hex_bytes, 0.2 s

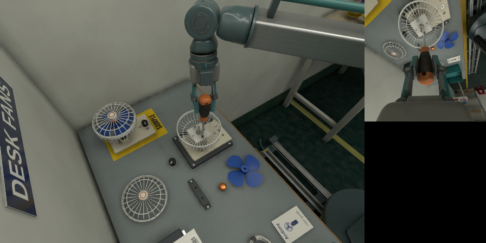R 43 467 380, 4 96 -26, 100 -1 9, 32. Base. Camera 1518, -3 82 57, 100 4 0

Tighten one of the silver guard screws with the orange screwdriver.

7FC81D80392D7F4C83FFF800800800
